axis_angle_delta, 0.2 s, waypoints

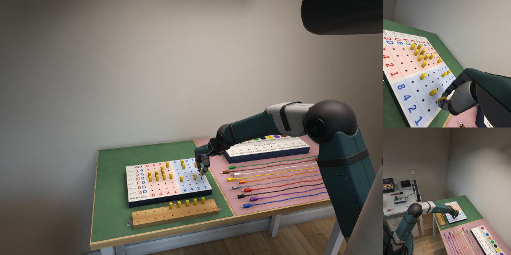R 578 321 71, 0 0 -100, 86 51 0, 0, tips 15 35 124, 16 57 125, 7 45 63. Camera -274 411 692, 89 -5 -45, -4 -100 3

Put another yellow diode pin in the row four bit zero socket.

position: -0.1 0.0 -0.7; rotation: -0.54 -0.70 -0.47 0.1; gripper: 0.0; thumb: 0.1 1.3 -0.5; index: 0.2 -1.3 -0.5; middle: 0.0 -0.1 0.1
